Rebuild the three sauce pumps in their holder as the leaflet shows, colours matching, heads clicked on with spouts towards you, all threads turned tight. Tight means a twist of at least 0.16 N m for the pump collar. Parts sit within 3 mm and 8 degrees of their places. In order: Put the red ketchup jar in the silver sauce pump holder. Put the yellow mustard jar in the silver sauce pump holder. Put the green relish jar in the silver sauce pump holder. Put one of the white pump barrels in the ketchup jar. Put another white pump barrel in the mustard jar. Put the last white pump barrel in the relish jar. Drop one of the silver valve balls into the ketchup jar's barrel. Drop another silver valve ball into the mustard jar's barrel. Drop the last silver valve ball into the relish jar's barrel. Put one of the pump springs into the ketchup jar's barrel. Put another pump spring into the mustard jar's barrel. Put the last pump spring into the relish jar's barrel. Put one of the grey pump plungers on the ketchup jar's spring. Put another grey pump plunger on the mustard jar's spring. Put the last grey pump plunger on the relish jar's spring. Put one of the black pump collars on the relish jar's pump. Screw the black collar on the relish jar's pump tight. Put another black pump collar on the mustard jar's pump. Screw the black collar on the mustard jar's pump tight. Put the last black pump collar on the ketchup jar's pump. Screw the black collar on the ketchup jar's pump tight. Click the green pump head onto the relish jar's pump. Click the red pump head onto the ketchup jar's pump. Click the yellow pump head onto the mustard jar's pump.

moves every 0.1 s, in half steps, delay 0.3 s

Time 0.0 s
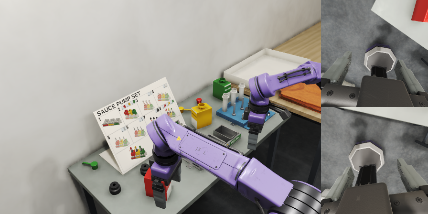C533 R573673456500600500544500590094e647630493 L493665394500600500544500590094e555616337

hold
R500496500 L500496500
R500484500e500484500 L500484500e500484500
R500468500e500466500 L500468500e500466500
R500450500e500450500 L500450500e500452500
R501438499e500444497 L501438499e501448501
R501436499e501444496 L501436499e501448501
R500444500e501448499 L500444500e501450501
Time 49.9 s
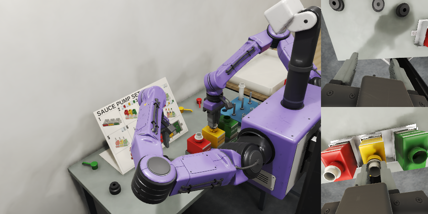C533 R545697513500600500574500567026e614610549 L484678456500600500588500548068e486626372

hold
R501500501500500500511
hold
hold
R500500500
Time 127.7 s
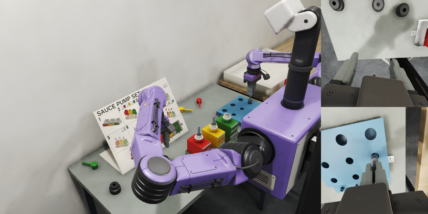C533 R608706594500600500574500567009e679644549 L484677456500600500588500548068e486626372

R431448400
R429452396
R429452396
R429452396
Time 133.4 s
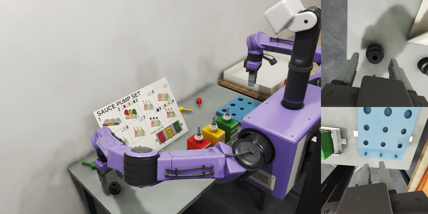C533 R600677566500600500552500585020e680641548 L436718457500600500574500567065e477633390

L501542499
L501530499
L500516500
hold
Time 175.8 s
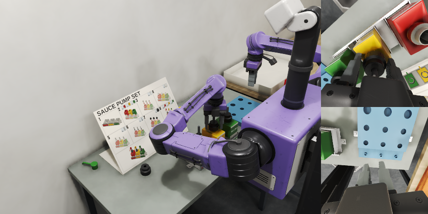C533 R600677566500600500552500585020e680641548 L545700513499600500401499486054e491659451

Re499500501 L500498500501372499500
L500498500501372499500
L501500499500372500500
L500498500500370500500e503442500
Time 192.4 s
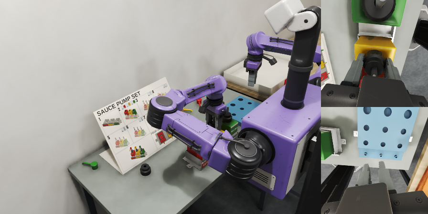C533 R600677566500600500552500585020e680642548 L545700513500600500542500409045e490637451

L500500500500624500500e496552502
L500500500500624500500
L500500500500626500500e503550503
L501500499500626500500
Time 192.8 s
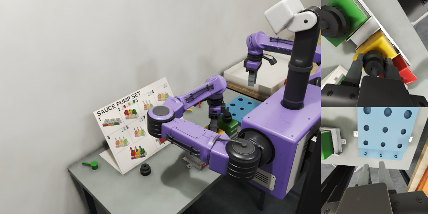C533 R600677566500600500552500585020e680641548 L546700513500600500475500403045e489643451

L500500497500626500500e504554498
L500500497500626500500
L500500500500624500500e510552501
L500500500500624500500
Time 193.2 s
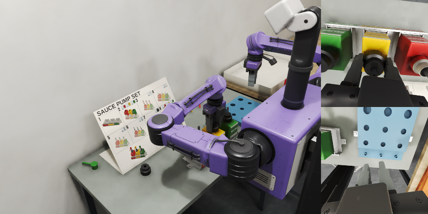C533 R600677566500600500552500585020e680642548 L546700513500600500410500456045e490654451

L500500500500624500500e514550502
L500500500500626500500
L501500499500628500500e517554499
L500500500500500500500
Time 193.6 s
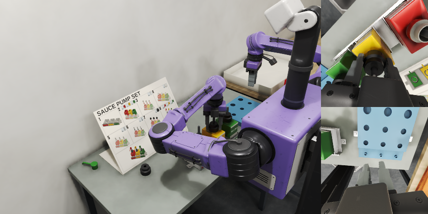C533 R600677566500600500552500585020e680641548 L545701513500600500405500531045e491663451

hold
L500500500500448500504
L500500500
hold
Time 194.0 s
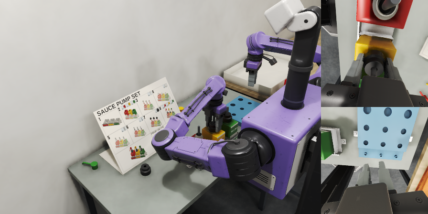C533 R600677566500600500552500585020e680642548 L546701513500600500432500573045e493668451

hold
L500500500500510500500
L500500500500526500500e506516500
L500500500500540500500
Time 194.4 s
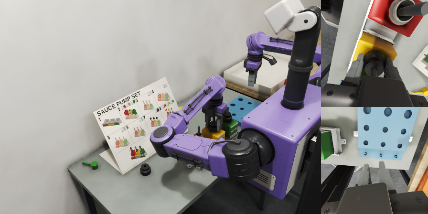C533 R600677566500600500552500585020e680642548 L545701513500600500418500557045e492664451

L500500500500544500500
L500500500500534500500
L501500499500520500500
hold
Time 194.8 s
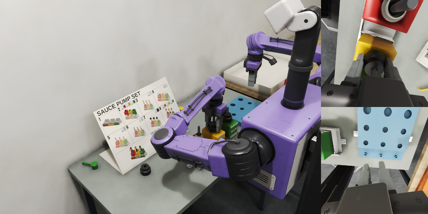C533 R600677566500600500552500585020e680641548 L545701513500600500427500569045e493666451

hold
L500500500500500500510
hold
L500500500500494500500
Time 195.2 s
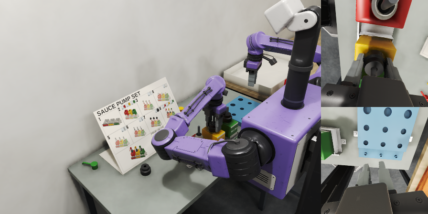C533 R600677566500600500552500585020e680641548 L545701513500600500436500577045e493668451

L500500500500456500500e494486500
L500500500500414500500
L500500500500384500500e486458498
L499498499500374500500
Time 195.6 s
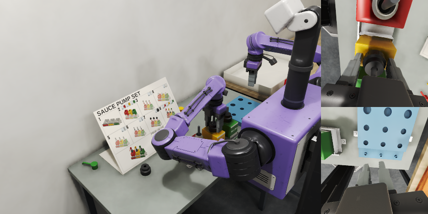C533 R600677566500600500552500585020e680641548 L546701513500600500434500575055e493668451

L499498499500372500500e487454496
L500498500500372500500
L500500500500372500500e491456498
L500500500500372500500
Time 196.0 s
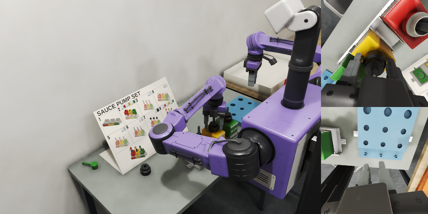C533 R600677566500600500552500585020e680641548 L546701513500600500401500516055e491661451

L500500500500372500500e496452499
L500498500500372500500
L500498500500372500500e500454500
L500498500500372500500
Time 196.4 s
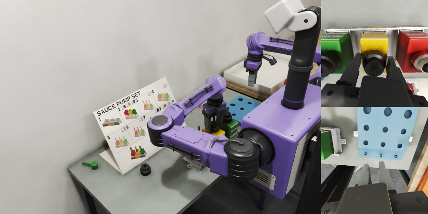C533 R600677566500600500552500585020e680641548 L546701513500600500419500441055e489652451

L500500500500372500500e501452496
L499500499500372500500e504450496
L500500500500372500500
L500498500500372500500e510450498
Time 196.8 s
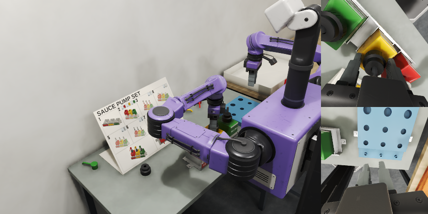C533 R600677566500600500552500585020e680641548 L546700513500600500485500401055e489643451

L500498500500372500500
L501500499500372500500e514452499
L500500500500372500500
L500500500500372500500e518454500
